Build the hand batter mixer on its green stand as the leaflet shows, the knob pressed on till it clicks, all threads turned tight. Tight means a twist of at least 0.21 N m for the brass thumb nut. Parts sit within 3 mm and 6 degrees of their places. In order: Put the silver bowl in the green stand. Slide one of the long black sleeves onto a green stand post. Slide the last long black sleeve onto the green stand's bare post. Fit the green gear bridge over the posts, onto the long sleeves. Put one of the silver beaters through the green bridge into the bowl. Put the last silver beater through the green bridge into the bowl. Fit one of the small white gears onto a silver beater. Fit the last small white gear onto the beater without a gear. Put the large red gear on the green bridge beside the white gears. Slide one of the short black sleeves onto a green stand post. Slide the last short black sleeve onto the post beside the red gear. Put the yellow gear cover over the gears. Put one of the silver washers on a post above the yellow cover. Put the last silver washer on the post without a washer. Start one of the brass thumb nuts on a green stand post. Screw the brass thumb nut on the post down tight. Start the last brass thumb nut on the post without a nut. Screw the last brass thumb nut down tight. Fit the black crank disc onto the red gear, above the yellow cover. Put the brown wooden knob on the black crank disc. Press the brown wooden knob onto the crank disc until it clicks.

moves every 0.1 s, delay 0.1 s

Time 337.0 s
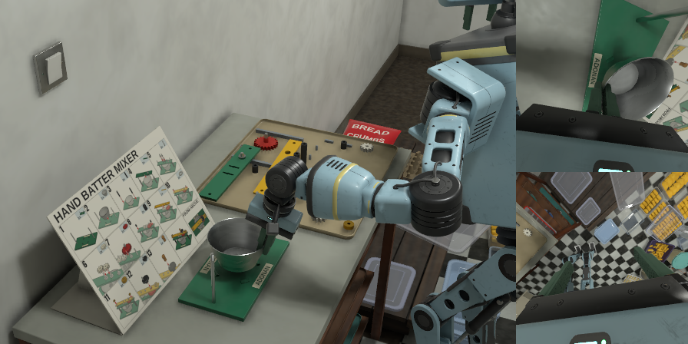C532 R667683755500600501577500564110e741623730 L502744557478597509410476537005e582682515

L497514503
L497511502
L499504500
hold
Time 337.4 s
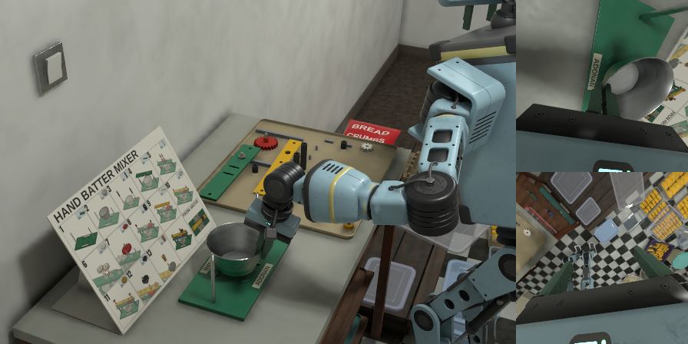C532 R667683755500600501577500564110e741623731 L501748558478597509410476537005e581682516

hold
hold
L500500500
L500501500
L500503500
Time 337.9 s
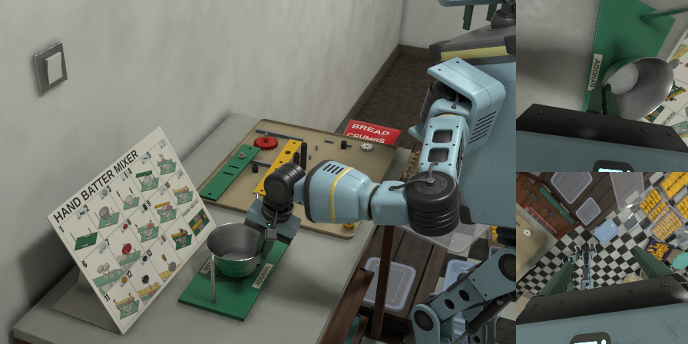C532 R667683755500600501577500564110e741623731 L501748557478597509410476537005e581683516

L500504500
L500504501
L500503501
L500503500
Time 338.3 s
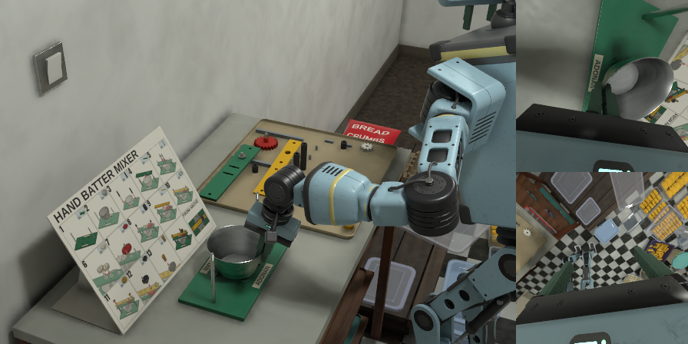C532 R667683755500600501577500564110e741623731 L501750557478597509410476537005e581683516

L500503499
L500502500
hold
hold
L500501500500500500514
